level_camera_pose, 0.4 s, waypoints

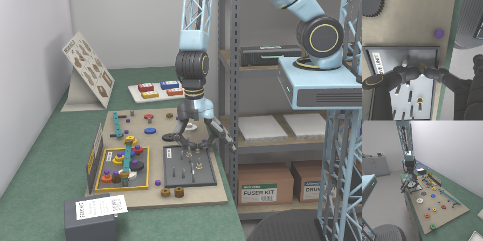R 33 611 1279, 4 100 0, 100 -4 2, 7, tips 0 -17 158, 30 109 169, 0 13 160, -30 110 168. Base. Camera 639, -1 37 93, 100 3 0
R508653570504600500600496502007t500500500i500500500m500500500r500500500 B500500500

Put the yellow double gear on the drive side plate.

R508650570504600500600496502018t500494500i500509494m500507500r500508494
